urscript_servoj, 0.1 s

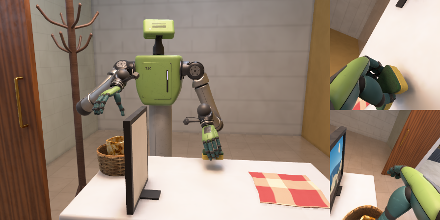R joints 51 27 -46 119 12 -102 77, 577 -113 1076, 34 17 -93, 88 -42 24, 96, tips 15 -21 118, 21 115 119, 4 115 120, -12 116 116, -28 112 97. L joints -1 22 -2 122 4 -83 2, 463 322 865, 2 30 -95, -100 6 0, 39, tips 16 -15 125, 21 -70 126, 3 -68 126, -13 -65 122, -28 -64 110. Camera 1623 281 1305, -97 -15 -19, -15 99 -1
servoj([0.8831, 0.4720, -0.8052, 2.0733, 0.2115, -1.7762, 1.3437]) # right
rq_move(0) # right
set_thumb([0.015, -0.021, 0.118]) # right
set_index([0.021, 0.115, 0.119]) # right
set_middle([0.004, 0.115, 0.120]) # right
set_ring([-0.012, 0.116, 0.116]) # right
set_little([-0.028, 0.112, 0.097]) # right
servoj([-0.0141, 0.3807, -0.0415, 2.1370, 0.0636, -1.4561, 0.0337]) # left
rq_move(150) # left
set_thumb([0.016, -0.015, 0.125]) # left
set_index([0.021, -0.070, 0.126]) # left
set_middle([0.003, -0.068, 0.126]) # left
set_ring([-0.013, -0.065, 0.122]) # left
set_little([-0.028, -0.064, 0.110]) # left

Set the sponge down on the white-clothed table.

servoj([0.8834, 0.4716, -0.8060, 2.0733, 0.2105, -1.7772, 1.3438]) # right
set_ring([-0.013, 0.115, 0.117]) # right
set_little([-0.028, 0.113, 0.096]) # right
servoj([-0.1120, 0.3657, -0.0197, 2.1783, -0.0009, -1.4374, 0.0862]) # left
rq_move(191) # left
set_thumb([0.015, -0.024, 0.124]) # left
set_index([0.021, -0.066, 0.126]) # left
set_middle([0.004, -0.065, 0.125]) # left
set_ring([-0.012, -0.062, 0.121]) # left
